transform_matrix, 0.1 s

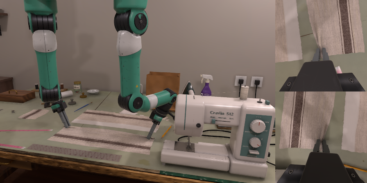R 196 -228 15, -2 37 -93, 100 5 0, 9. L 173 254 15, 1 -38 -93, -100 -4 0, 9. Base. Camera -778 -479 530, 92 30 -26, 31 -95 1
right matrix: -0.043 0.999 -0.021 0.196 0.926 0.047 0.374 -0.228 0.374 -0.003 -0.927 0.015; gripper: 0.009
left matrix: 0.040 -0.999 0.013 0.173 -0.926 -0.042 -0.375 0.254 0.376 0.003 -0.927 0.015; gripper: 0.009
base: 0.000 0.000 0.000

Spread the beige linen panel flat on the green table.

right matrix: -0.043 0.999 -0.016 0.200 0.927 0.046 0.371 -0.224 0.372 0.001 -0.928 0.025; gripper: 0.008
left matrix: 0.038 -0.999 0.020 0.178 -0.928 -0.043 -0.371 0.253 0.371 -0.004 -0.929 0.024
